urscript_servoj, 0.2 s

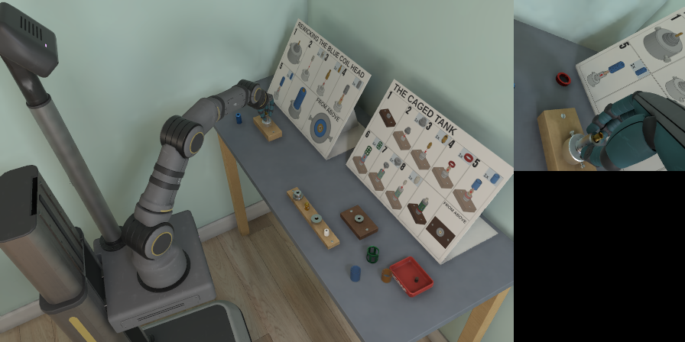R joints -33 38 10 72 -4 30 -1, 510 404 886, 1 7 -100, 74 67 5, 13, tips 12 27 105, 20 53 106, 5 52 105. Torso joints 434. Base. Camera 192 -771 1852, 15 69 -71, 94 -32 -10
servoj([-0.5693, 0.6618, 0.1785, 1.2649, -0.0647, 0.5250, -0.0090])
rq_move(215)
set_thumb([0.012, 0.027, 0.105])
set_index([0.020, 0.053, 0.106])
set_middle([0.005, 0.052, 0.105])
set_torso([0.434])
set_base([0.000, 0.000, 0.0000])

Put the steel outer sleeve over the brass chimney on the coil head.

servoj([-0.5691, 0.6525, 0.1800, 1.2448, -0.0636, 0.5542, -0.0091])
rq_move(197)
set_thumb([0.012, 0.025, 0.105])
set_index([0.020, 0.056, 0.106])
set_middle([0.005, 0.055, 0.106])
set_base([0.000, 0.000, 0.0006])
